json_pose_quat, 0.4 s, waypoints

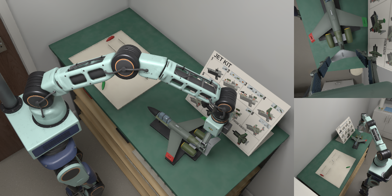R 488 -478 161, 0 0 -100, 99 14 0, 97. Base. Camera -74 -754 1203, 38 47 -80, 78 -62 0
{"arm": {"position": [0.488, -0.478, 0.161], "rotation": [0.000, -0.655, -0.755, -0.002], "gripper": 0.097}, "base": [0.000, 0.000, 0.000]}

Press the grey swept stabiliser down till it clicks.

{"arm": {"position": [0.488, -0.479, 0.159], "gripper": 0.030}}
